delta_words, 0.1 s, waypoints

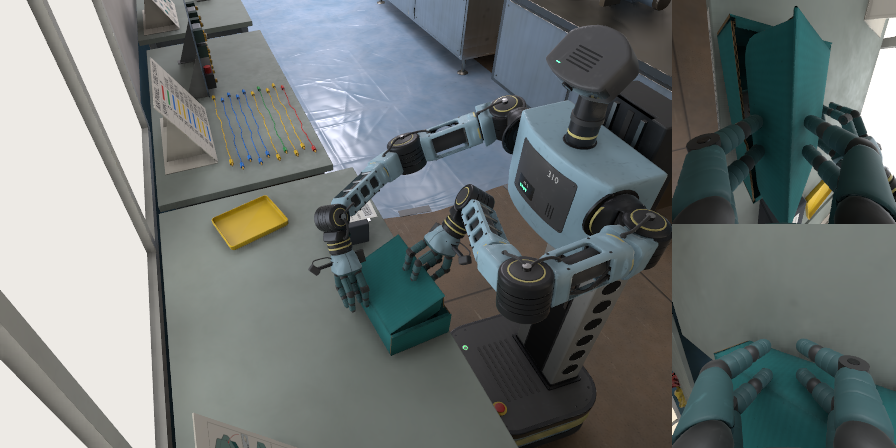R -10 978 755, 22 81 -54, -32 59 74, 25, tips 18 -21 131, 19 20 131, -19 21 131, -19 -21 131. L 149 920 793, -56 80 -24, -73 -61 -31, 41, tips 19 28 130, 19 -30 130, -19 -29 130, -19 28 130. Base. Camera 1820, -4 68 73, 100 6 0

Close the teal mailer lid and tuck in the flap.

R left 1 tipaway 0 open 1t500500500i500500500m500500500r500500500 L right 8 down 13 away 3 tipaway 5 tipright 12 open 5t500505500i500497500m500497500r500504500 B500500500
